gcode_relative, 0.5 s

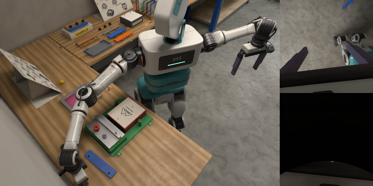R 496 -611 19, 1 0 -100, -93 -36 -1, 34. L 279 349 289, 0 0 -100, 0 -100 0, 128. Base. Camera 888 -417 1026, -64 18 -75, 29 96 -2

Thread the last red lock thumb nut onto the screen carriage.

T1 G91 G1 X-5.2 Y3.7 Z60.4 A0.1 B0.4 C5.9 S23.7
